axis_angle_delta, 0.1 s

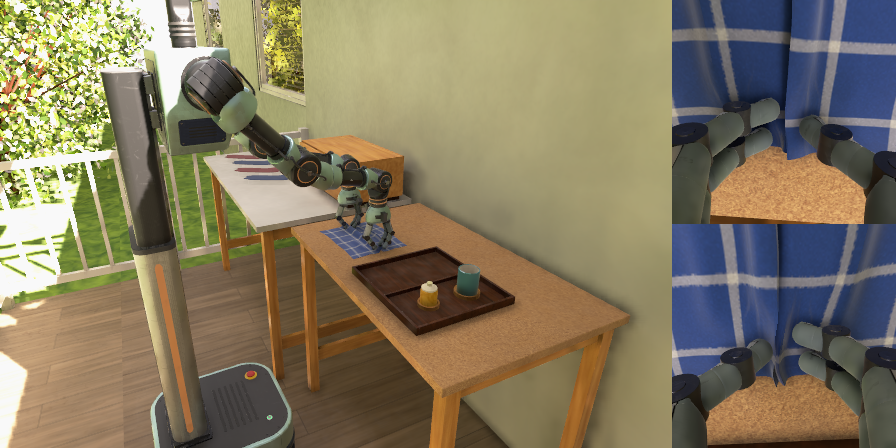R 588 -100 16, 3 -1 -100, 100 0 3, 15, tips 0 -17 144, 12 14 146, -12 18 146. L 585 103 16, 2 0 -100, -100 0 -2, 16, tips 0 19 144, 12 -11 146, -12 -15 146. Base. Camera -135 -1265 677, 40 83 -39, 90 -44 -2

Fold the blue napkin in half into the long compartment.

right position: -0.2 0.0 -0.4; rotation: 0.16 0.98 -0.11 0.4; gripper: 1.0; thumb: 0.0 0.2 0.0; index: 0.0 -0.1 0.0; middle: 0.0 -0.5 -0.1
left position: 0.0 0.1 -0.4; gripper: 1.2; thumb: 0.0 -0.1 0.0; index: 0.0 0.1 0.0; middle: 0.0 0.2 0.0
base: 0.0 0.0 0.0
